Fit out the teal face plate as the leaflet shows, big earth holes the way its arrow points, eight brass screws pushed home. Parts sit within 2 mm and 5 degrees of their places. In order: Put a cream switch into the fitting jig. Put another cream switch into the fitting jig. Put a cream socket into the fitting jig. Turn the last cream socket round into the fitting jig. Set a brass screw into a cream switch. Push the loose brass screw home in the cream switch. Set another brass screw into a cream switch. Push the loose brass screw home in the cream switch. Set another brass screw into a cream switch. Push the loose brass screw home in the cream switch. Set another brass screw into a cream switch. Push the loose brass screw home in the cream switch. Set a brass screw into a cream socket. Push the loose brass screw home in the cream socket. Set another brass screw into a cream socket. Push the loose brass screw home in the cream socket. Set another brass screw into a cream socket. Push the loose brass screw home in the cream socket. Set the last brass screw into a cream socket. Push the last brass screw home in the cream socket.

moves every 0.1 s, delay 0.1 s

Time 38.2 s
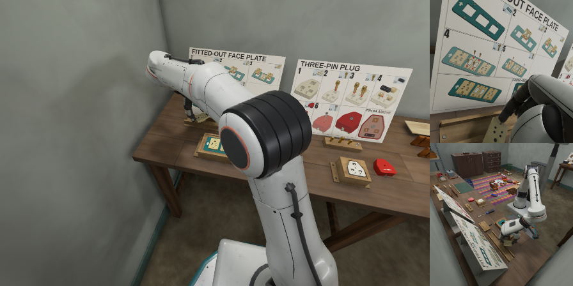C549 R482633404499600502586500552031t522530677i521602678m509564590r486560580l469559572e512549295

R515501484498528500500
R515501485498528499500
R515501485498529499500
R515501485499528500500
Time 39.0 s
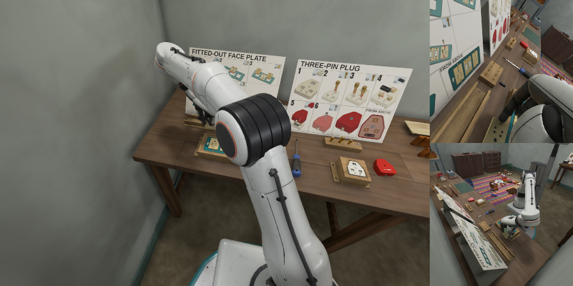C549 R494633391499600502595501470032t522530677i521602678m509564589r485561580l469559572e511556304

R516501485498528500500
R516500485499528500500
R515500484499528500500
R515500484499528501500
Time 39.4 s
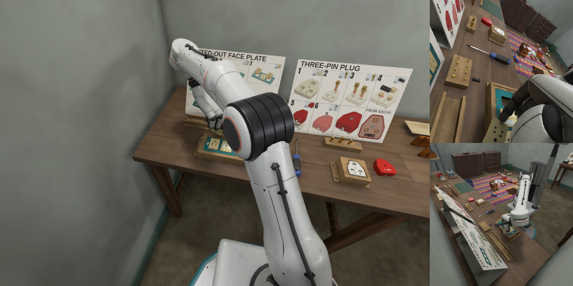C549 R501634384500600502571501429032t522530677i521602678m509564589r485561580l469559572e516557308

R516501484498528501500
R517500484498528501500
R516500484499528501500
R516500484499528500500
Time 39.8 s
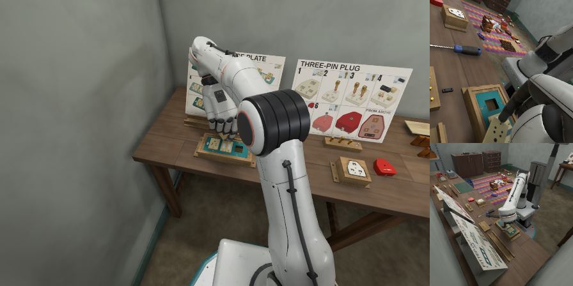C549 R506634379500600501540501409032t522530677i521602678m509564589r485561580l469559572e521556308

R516499484499528500500
R515499485499527501500
R516499484500525501500
R515499485500519501500
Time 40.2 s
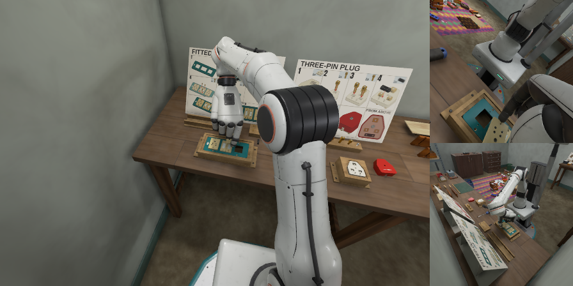C549 R514634371500600501494501400032t522530677i521602678m509564589r485561580l469559572e530550303

R514499485500514501500
R512502488
R508504492499502501500
R504503496
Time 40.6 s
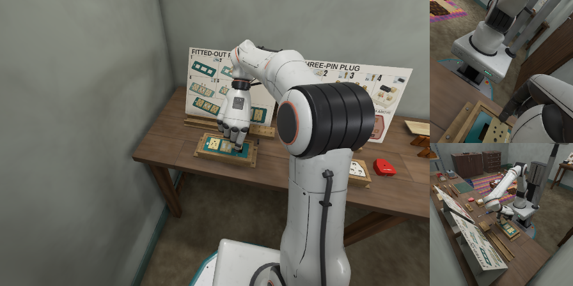C549 R518635367500600501477501403032t522530677i521602678m509564589r485561580l469559572e533547299

R502500498500500500500t500511498i502490499
hold
R500499499
hold
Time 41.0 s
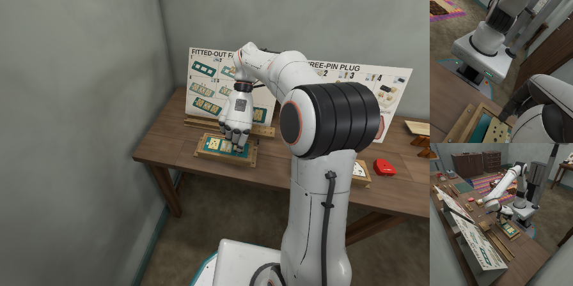C549 R519635366499600500476500403031t521530677i522602678m509564589r485561580l469559572e534546299

R500501498
R500502497
R500503497
R500503498500501500500
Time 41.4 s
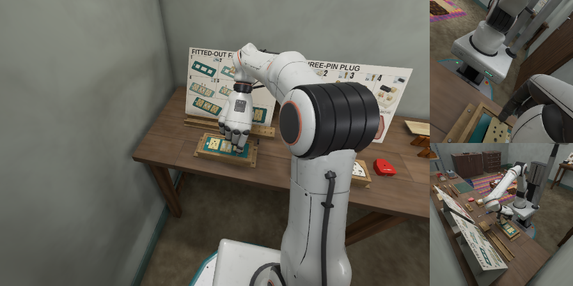C549 R519636365500600500476500403031t521530677i522602678m509564589r485561580l469559572e534546299

R500503499
R500504499
R501503499
R501502499
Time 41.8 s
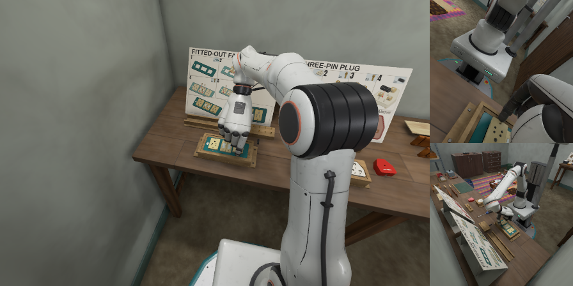C549 R519638365500600500476500403031t521530677i522602678m509564589r485561580l469559572e534547299

R500499499
hold
hold
hold
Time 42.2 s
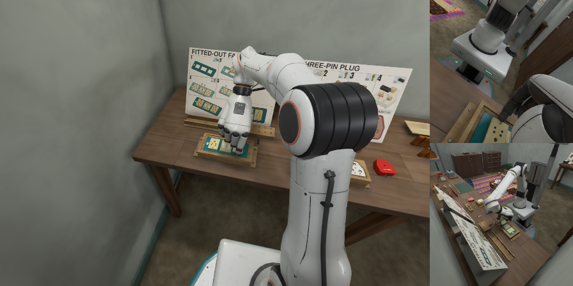C549 R519638365500600500476500403031t521530677i522602678m509564589r485561580l469559572e534547299

hold
hold
R501498499
R501497499
R500497499500501497500
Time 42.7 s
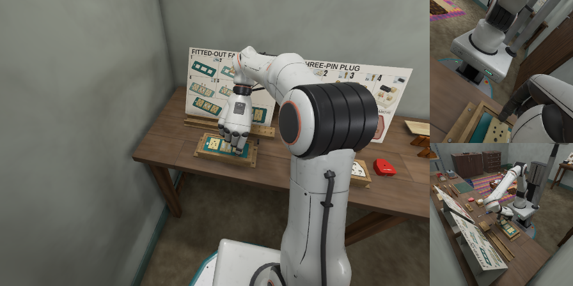C549 R519638365500600500476500403031t521530677i522602678m509564589r485561580l469559572e534547299

R500497500499501493500
R499497500498500492500
R499498500498501493500
R500499500499501495500
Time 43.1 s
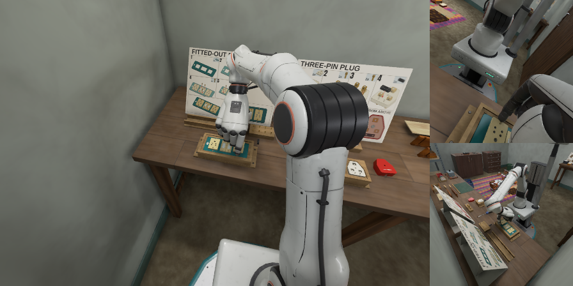C549 R519637366510599498474500403031t521530677i522602678m509564589r485561580l469559572e532548301

hold
hold
hold
Rt502510498
hold
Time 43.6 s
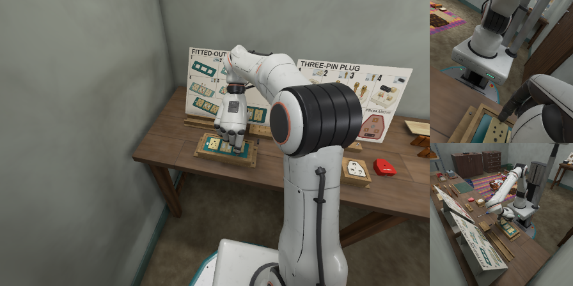C549 R519637366512599497474501403031t521530677i522602678m509564589r485561580l469559572e531548302

R501499498
hold
R501499498
hold
hold
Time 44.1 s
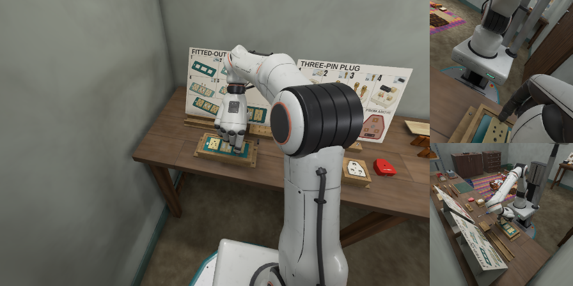C549 R519637365512599497474501403031t522530676i522602678m509564589r485561580l469559572e531548301

R501499499500500501500
R502499499501499506500
R503499499503498510500
R503499499502499507500
R502499499
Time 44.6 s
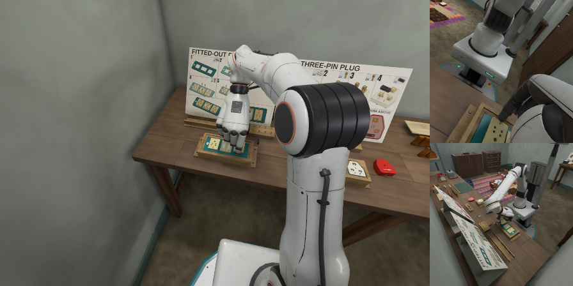C549 R519637365503600500476500403031t522530676i522602678m509564589r485561580l469559572e533547300

R501501499
hold
R500501499
R501501499
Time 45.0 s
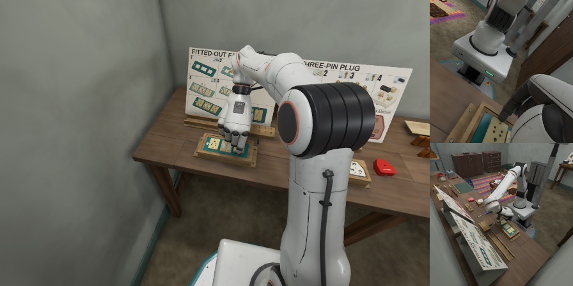C549 R519638365502600500475500403031t522530676i522602678m509564589r485561580l469559572e533547300

R501502499
R501502499
hold
R500501498
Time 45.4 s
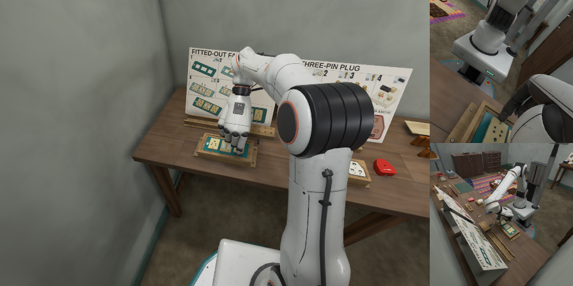C549 R520639366502600500476500403031t522530676i522602678m509564589r485561580l469559572e533547300

hold
R501500499
R501499499
hold
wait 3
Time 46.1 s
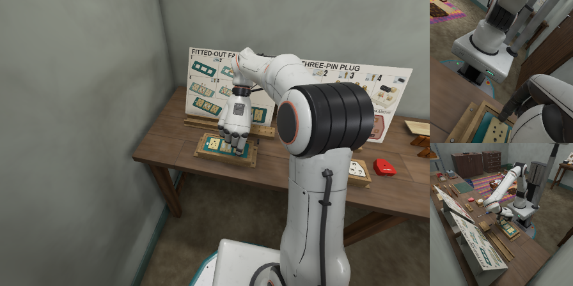C549 R519639365502600500475500403032t522530676i522602678m509564589r485561580l469559572e533547300

hold
R500499500
R500498500t500508499i500492499
Rt500503500i500497500
Rt500499500i500501500
Rt500499500
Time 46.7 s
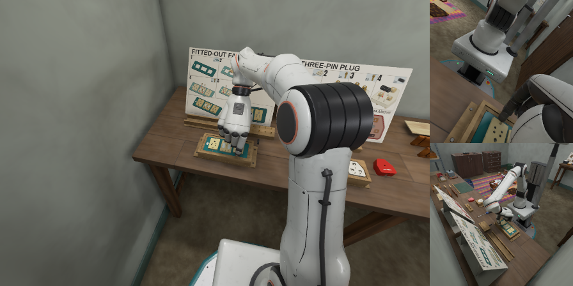C549 R519639366502600500476500403033t522529677i521603679m509564589r485561580l469559572e533547300

Rt500498500i500502500
Rt500498500i500502500
Rt500497500i500503500
Rt500498500i500503500m500498507r501497504l501497504
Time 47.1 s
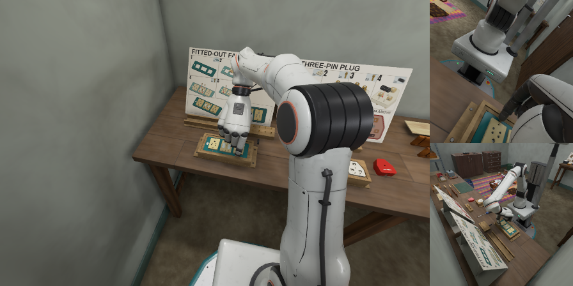C549 R519639366502600500475500403036t522527677i521605679m509564589r485561580l469559572e533547300

Rm500499508r501496505
Rm500499507
Rt500498500r500500502l500500502
R501494499r499501502l500500502
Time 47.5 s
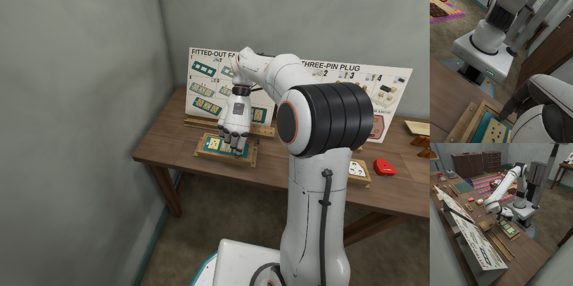C549 R519639366502600500475500403037t522527676i521607679m509562598r486557585l469556577e533547300

R501487499
R501483499m500500502r500500503l501500502
R501483498m500500505l501500502
R501489498t499500500m500500506r500501504l501500502
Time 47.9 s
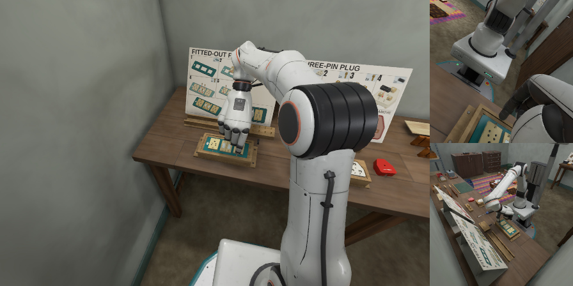C549 R519633365502600500476500403038t522525677i521607679m509562600r486558588l470556579e534546299

R501496499500500500500r500500503l500500502
Rm499500503r500500503l500500502
Rr500500503l500500502
Rr500500502l500500502
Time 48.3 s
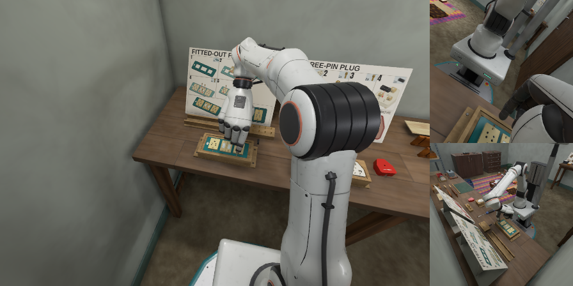C549 R520632366502600500476500403038t521525676i521607679m509562605r486558591l469556582e534546298

Rt500496501i499506501
Rt500484502i499518501
Rt501474501i500532499r500499501l501500501
Rt501467498i501531497
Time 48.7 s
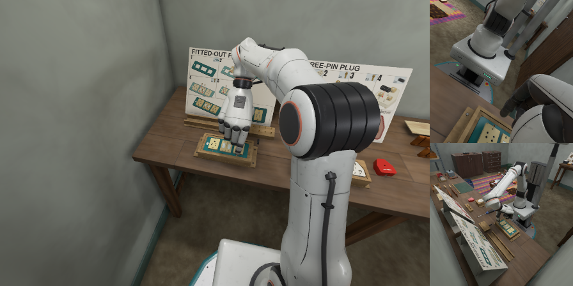C549 R519632366502600500476500403056t521514678i520621680m508562605r486558593l469556583e534546299

Rt500476497l501499501
Rt500487497i501508498
Ri500503499
hold
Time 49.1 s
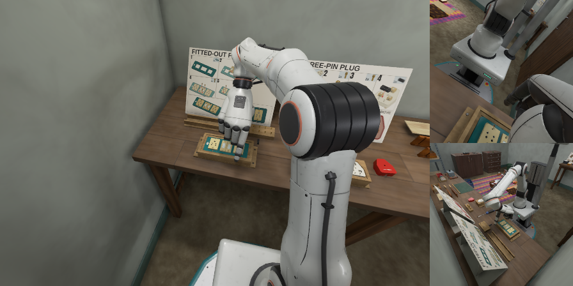C549 R519632366502600500476500403098t522485675i522647676m508562605r486557594l470555584e534546299

hold
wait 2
R503500499t500505502i500494502
R506501499500499500500t500513502i500487502
R505500500500494500500t500516501i500483501
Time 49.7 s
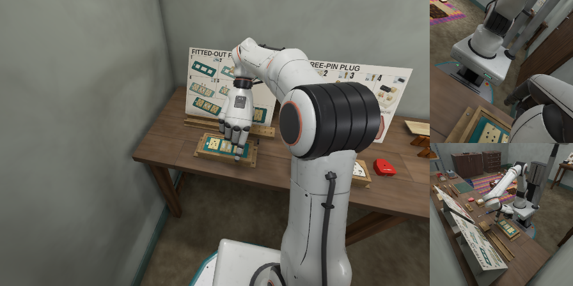C549 R521633366502600500476500403090t522490677i522641678m508562605r486557594l470555584e534546299

R503500500500489500500t500512500i500488500
R502500499500482500500t500509500i500490500
R502500499500476500500t500511500i500488500
R501499499500473500500t500512500i500488500
